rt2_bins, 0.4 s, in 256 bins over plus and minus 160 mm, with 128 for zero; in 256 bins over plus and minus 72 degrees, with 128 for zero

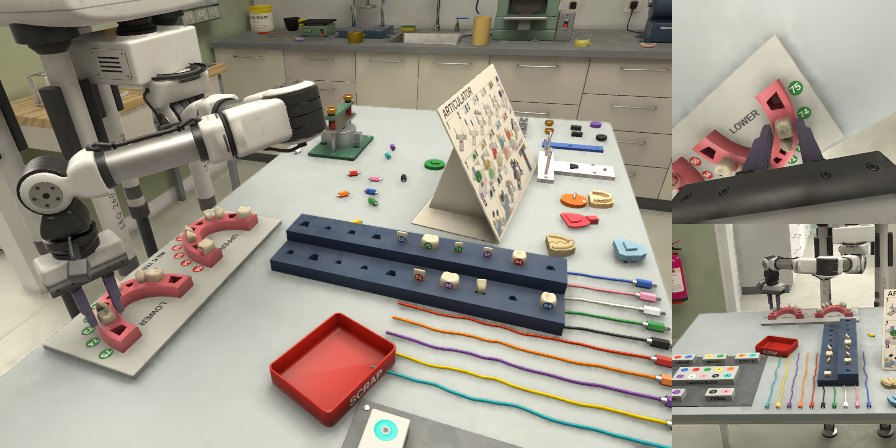R 341 -396 60, 1 1 -100, -42 -91 -1, 31. Base. Camera 904 -759 531, -34 79 -52, 93 37 -5

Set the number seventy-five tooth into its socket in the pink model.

0 156 149 162 128 128 132 167 128 128 128
